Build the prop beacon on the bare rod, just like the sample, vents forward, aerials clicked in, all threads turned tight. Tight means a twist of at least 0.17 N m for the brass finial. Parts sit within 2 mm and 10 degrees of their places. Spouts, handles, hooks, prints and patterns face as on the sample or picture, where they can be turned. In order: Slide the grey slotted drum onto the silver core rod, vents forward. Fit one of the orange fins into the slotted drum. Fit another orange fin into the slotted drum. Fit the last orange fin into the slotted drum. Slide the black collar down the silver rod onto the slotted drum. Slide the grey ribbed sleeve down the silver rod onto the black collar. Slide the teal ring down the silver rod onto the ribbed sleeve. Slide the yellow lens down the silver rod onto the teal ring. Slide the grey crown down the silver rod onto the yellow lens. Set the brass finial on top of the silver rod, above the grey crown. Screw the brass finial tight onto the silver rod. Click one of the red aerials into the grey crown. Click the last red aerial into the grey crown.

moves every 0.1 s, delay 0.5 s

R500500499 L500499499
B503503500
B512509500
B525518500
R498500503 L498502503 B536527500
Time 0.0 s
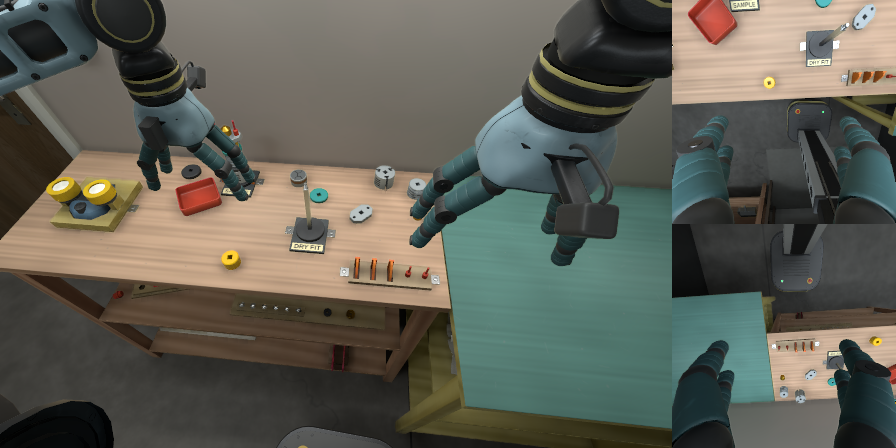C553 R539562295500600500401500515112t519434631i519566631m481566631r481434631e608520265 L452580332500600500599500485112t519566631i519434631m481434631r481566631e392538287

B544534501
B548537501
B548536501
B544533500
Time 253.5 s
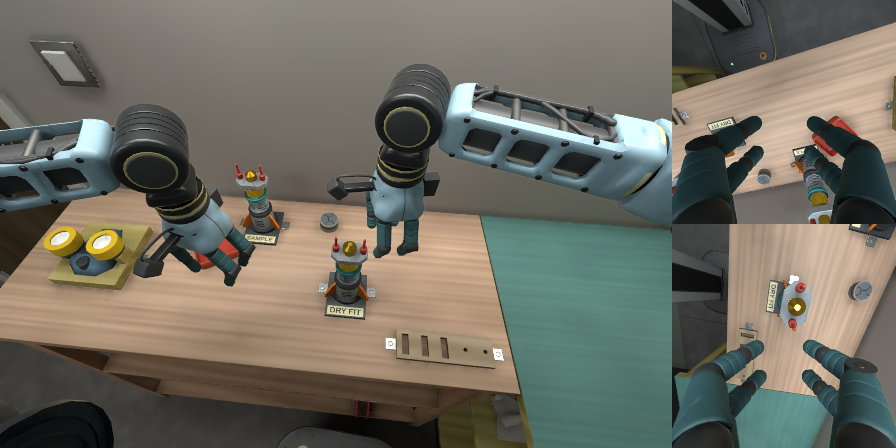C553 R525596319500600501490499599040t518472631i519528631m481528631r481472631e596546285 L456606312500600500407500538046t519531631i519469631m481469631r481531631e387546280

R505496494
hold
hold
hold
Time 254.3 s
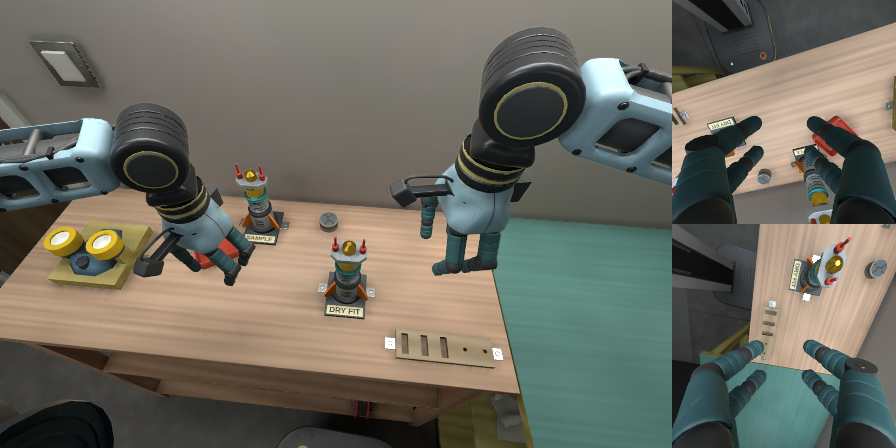C553 R538587307500600500490500599040t518472631i519528631m481528631r481472631e607544276 L456605312500600500407500538046t519531631i519469631m481469631r481531631e386546281

hold
hold
hold
hold
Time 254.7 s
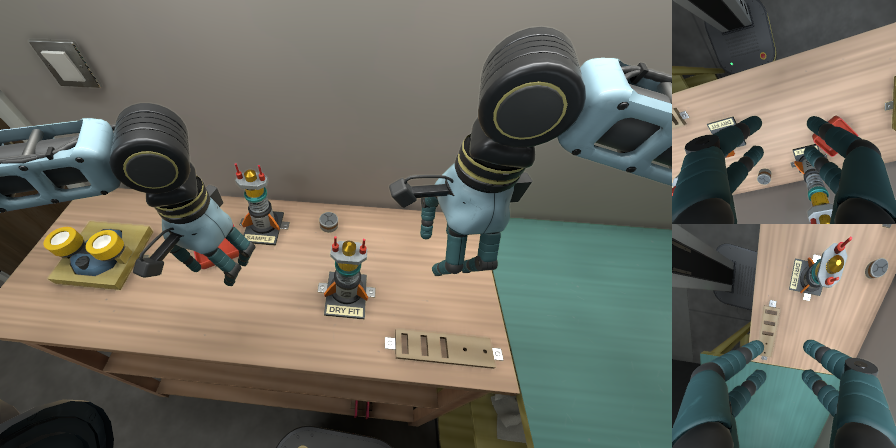C553 R538587307500600500490500599040t518472631i519528631m481528631r481472631e607544276 L456605312500600500407500538046t519531631i519469631m481469631r481531631e386546281

hold
hold
hold
hold
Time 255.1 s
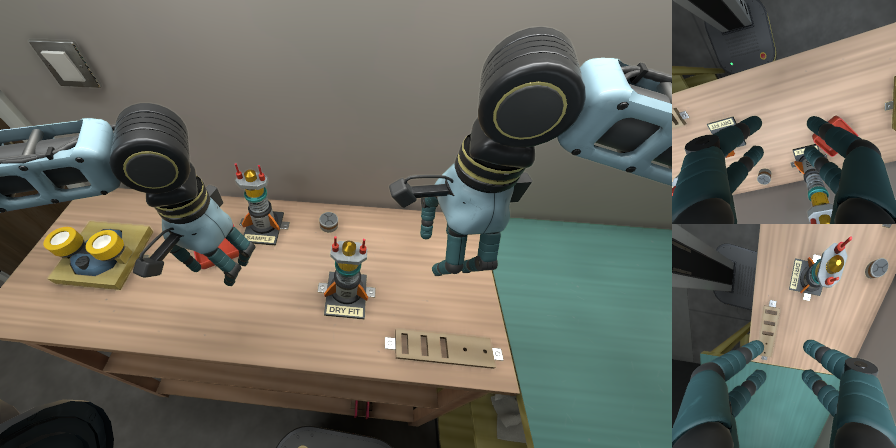C553 R538587307500600500490500599040t518472631i519528631m481528631r481472631e607544276 L456605312500600500407500538046t519531631i519469631m481469631r481531631e386546281

done
